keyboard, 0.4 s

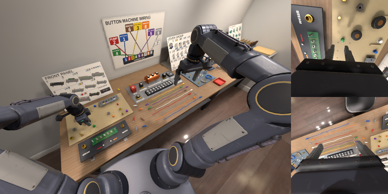R 222 349 424, 0 100 0, -95 0 -31, 110. L -377 594 297, 0 100 0, -53 0 85, 32. Base. Camera 705, 0 75 66, 100 0 0

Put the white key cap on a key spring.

L> a54 w79
